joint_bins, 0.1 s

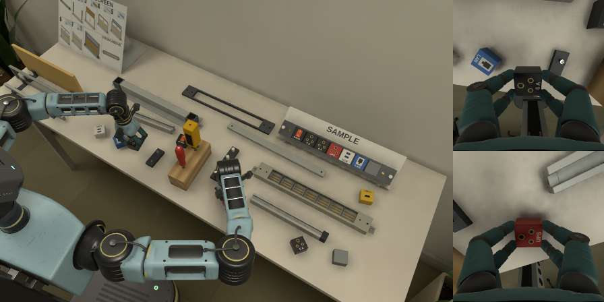R joints 78 76 -95 104 -97 74 -26, 432 -380 752, 0 0 -100, -58 -81 0, 37, tips 19 -27 131, 19 27 131, -19 27 131, -19 -27 131. L joints 91 16 -101 77 -86 80 -31, 517 38 810, 0 0 -100, -3 -100 0, 37, tips 19 25 130, 19 -27 131, -19 -27 131, -19 26 131. Torso joints 591. Base. Camera -58 -587 1902, 50 21 -84, 35 -94 -3

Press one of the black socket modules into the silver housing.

129 129 129 129 129 130 128 49 128 128 128 128 128 128 128 128 128 128 128 128 129 128 129 126 129 129 126 50 128 128 128 128 128 128 128 128 128 128 128 128 128 128 128 128
